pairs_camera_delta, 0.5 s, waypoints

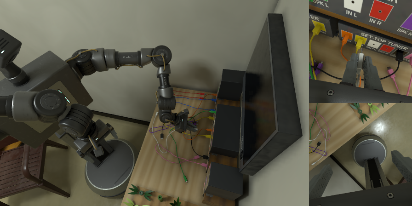R -195 170 677, 13 58 80, -66 66 -37, 110. L 232 150 1038, 83 43 36, -17 81 -56, 13. Base. Camera 1084, -13 -58 -80

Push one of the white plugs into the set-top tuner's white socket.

R: position x=+1 y=+0 z=+0 | L: position x=+55 y=+79 z=+27 rotation rx=+0.6 ry=+4.2 rz=+5.3 grip=-13 | base forward=+0 left=+0 turn_left=+0.0
